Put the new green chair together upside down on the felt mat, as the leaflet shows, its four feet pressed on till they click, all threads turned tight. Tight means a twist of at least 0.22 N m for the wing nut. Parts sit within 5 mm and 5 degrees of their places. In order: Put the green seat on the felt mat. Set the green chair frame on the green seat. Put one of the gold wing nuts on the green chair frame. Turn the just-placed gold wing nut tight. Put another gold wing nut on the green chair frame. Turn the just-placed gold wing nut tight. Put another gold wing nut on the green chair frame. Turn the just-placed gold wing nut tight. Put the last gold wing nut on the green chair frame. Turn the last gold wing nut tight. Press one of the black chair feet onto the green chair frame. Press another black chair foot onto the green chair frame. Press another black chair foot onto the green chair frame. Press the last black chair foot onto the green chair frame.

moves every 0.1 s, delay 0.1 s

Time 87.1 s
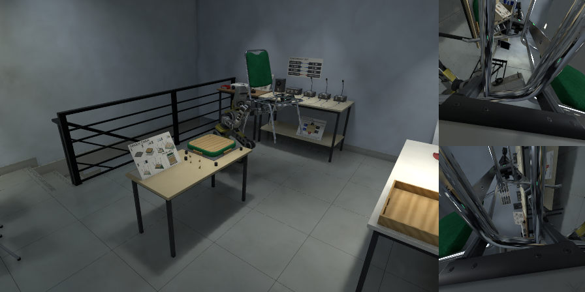C524 R591681942555502583504600495095e541740932 L659681995405502468496400505095e674726999

R484468497 L486469499
R489477498498500499500 L491478499498500498500
R492484499499500499500 L495485500
L498492500499500499500
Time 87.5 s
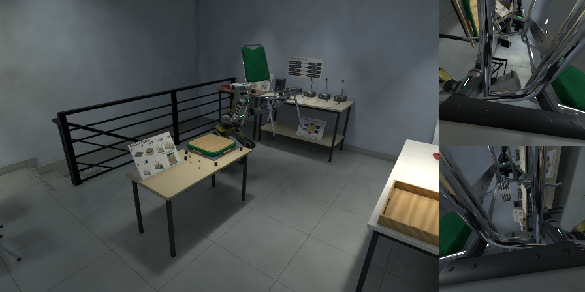C524 R585668941554504584507599492095e538725932 L653668993405504469494401508095e670716999

hold
R498497499 L500497501
hold
hold
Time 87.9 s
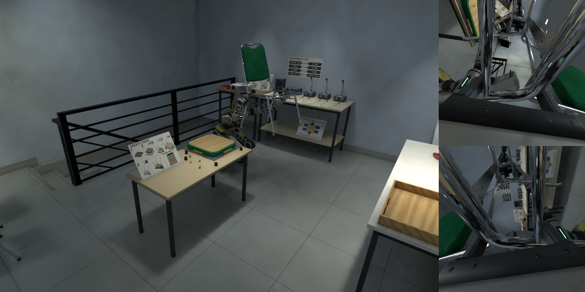C524 R584667941554503584507599492095e538724932 L652666993405503469494401508095e669715999

hold
Le499494505
Le498492507
Le497491507
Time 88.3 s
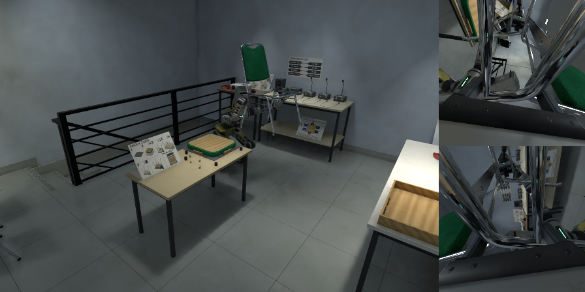C524 R584667941554503584507599492095e538724932 L652666993405503469494401508095e669715999

Le497491506
Le496490506
Le496490506
hold
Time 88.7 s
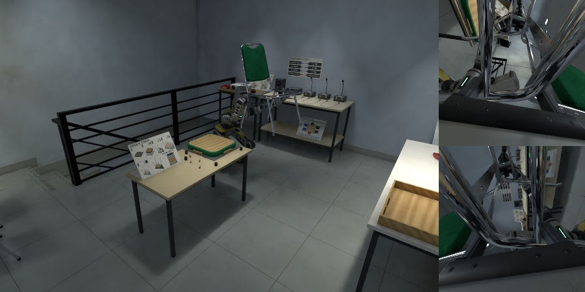C524 R584667940554503584507599492095e538724932 L652666993405503470494400508095e669712999

Le497494502
hold
hold
hold
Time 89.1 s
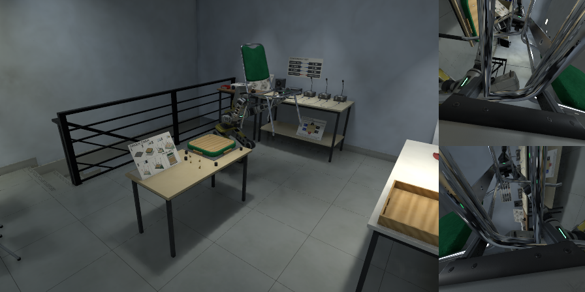C524 R584667941554503584507599492095e538724932 L652666993405503470494401508095e669710999

Re494494499
Re487493498
Re484492497
Re482493498
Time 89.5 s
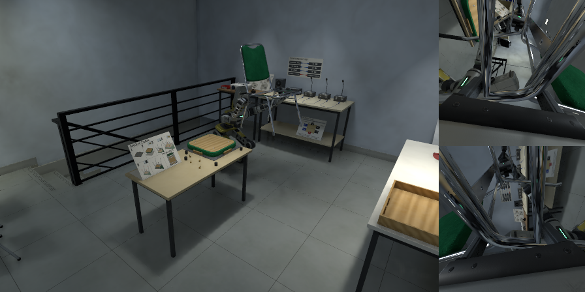C524 R584667941553503584507599492095e535724932 L652666993405503470494401508095e668710999

Re483491498
Re484491500
Re483489501 L501498501
Re486487501
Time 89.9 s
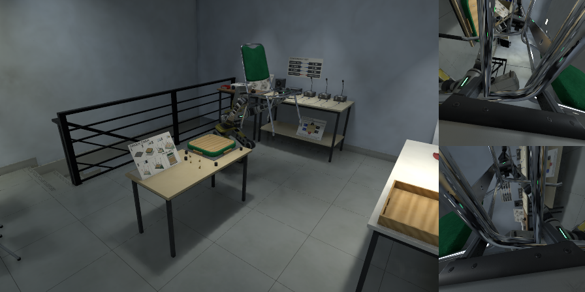C524 R584667941553503585507599492095e528722930 L652666993405503470494401508095e668710999

R498496500e486488503
Re487487503
Re488487504
Re488486505
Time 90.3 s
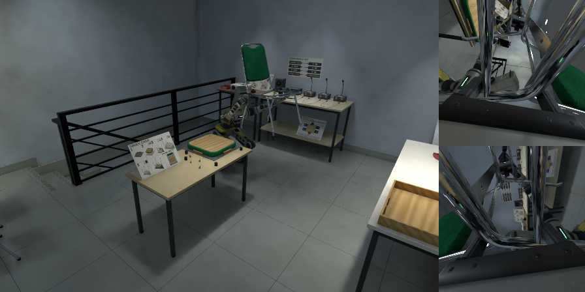C524 R584667941553503585507599492095e521718930 L652666993405503470494400508095e668710999

Re490486505
Re492486505
Re494488505
hold
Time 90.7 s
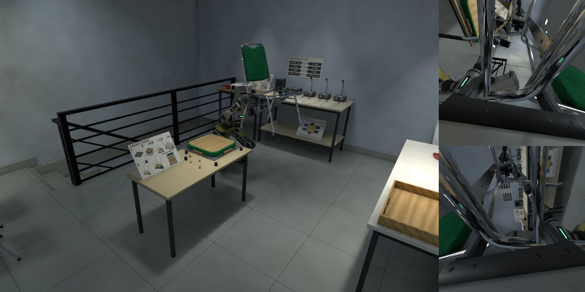C524 R584667941553502585507599493094e516714932 L652666993405503469494400508095e668710999

hold
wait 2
R498495499 L500495501
R498490499e502488502 L500491501e498489498
R498485500e501482502 L500486502e499484500
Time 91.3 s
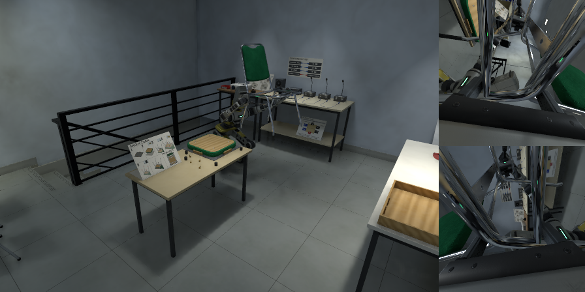C524 R584666941553503585507599492094e516712932 L652666993405503470494401508095e668709999

R498480501e501479502 L500481502e498480499
R498477500e504476502 L500477502e497476496
R498472499e506473503 L500473501e495473493
R498473500e505474503 L500474502e496474495
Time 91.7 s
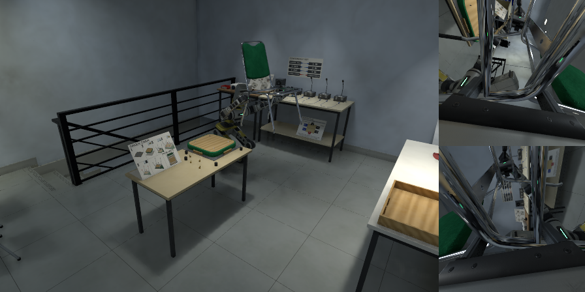C524 R584659941553503585507599492094e516704933 L652659993405503469494401508095e668702999

R497477500e503477502 L499477502e498477498
R498479500e502478501 L500479502e498478498
R498478500e503477501 L500478501e497477497
R498478500e502478501 L500479502e498478498
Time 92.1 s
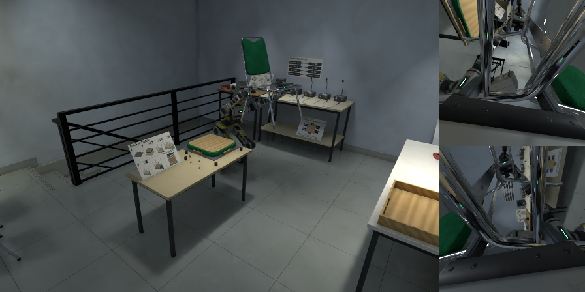C524 R584648941553503585507599492094e516692933 L652648993405503469494401508095e667690999

R498478500e503477501 L499478502e498477498
R498479500e502478501 L500478502e498477498
R498477500e502477501 L500477502e497477497
R497478500e502477501 L500479501e499478498
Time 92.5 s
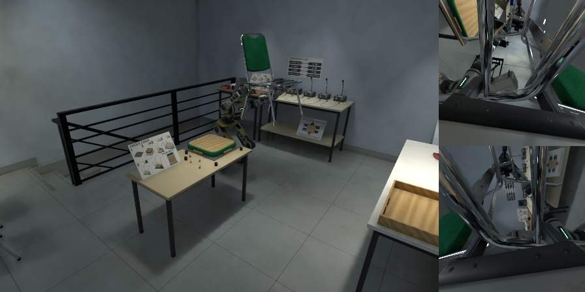C524 R584640941553503585507599492094e516686933 L652640993405503469494401508095e667684999

R497477500e502476501 L500478502e498477498
R498477500e503476502 L500477502e497476497
R498478500e503477501 L499478502e498477498
R497479500e502478501 L499479502e499478498
